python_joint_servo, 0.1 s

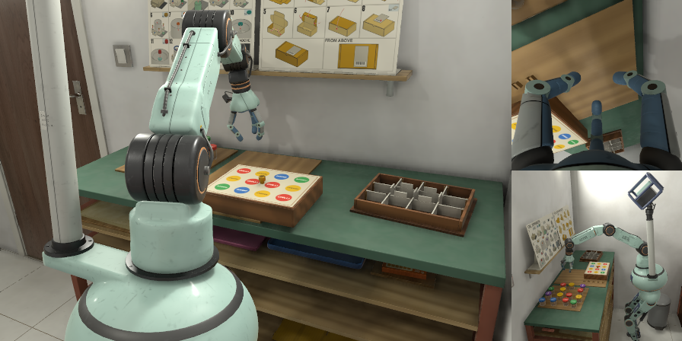R joints -20 46 59 -11 63 74, 628 194 113, 13 -9 -99, 63 -76 15, 55, tips 0 -36 147, 31 18 147, -31 18 146. Torso joints 280. Base. Camera -569 -458 535, 82 44 -37, 45 -89 -5
arm.servo_j([-0.345, 0.806, 1.032, -0.197, 1.094, 1.297])
arm.gripper.move(0.055)
arm.move_thumb(0.000, -0.036, 0.147)
arm.move_index(0.031, 0.018, 0.147)
arm.move_middle(-0.031, 0.018, 0.146)
torso.move(0.280)
base.move(0.000, 0.000, 0.000)

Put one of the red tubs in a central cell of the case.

arm.servo_j([-0.380, 0.850, 0.955, -0.212, 1.126, 1.296])
